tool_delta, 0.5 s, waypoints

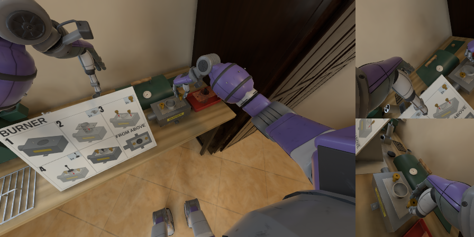R 16 459 460, 1 100 0, -88 0 47, 17, tips 15 29 124, 25 61 126, 7 61 125, -11 44 56. L -248 247 325, 0 100 0, 25 0 -97, 96, tips 15 12 123, 21 -106 124, 4 -106 125, -13 -107 122. Base. Head -14 56. Camera 580, 0 83 56, 100 0 0

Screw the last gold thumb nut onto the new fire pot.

R499502507500500500485t503514496i498490496m500495498r500500500 L500500500 B500500500
